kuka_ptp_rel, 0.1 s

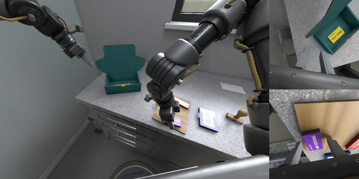R joints 130 9 -122 139 -61 32 -36, 310 -216 26, -20 -39 -90, 89 -45 0, 65. L joints 134 25 -126 87 -48 37 -72, 622 171 184, 22 -35 -91, -81 -58 2, 30. Torso joints 634. Base. Head -8 44. Camera 131 -11 424, 71 -10 -70, -14 -99 0

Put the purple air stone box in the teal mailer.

R: PTP_REL {A1 -0.03, A2 -0.42, A3 -0.01, A4 -0.17, A5 -0.14, A6 0.25, A7 0.12}
R: GRIP(61.5)
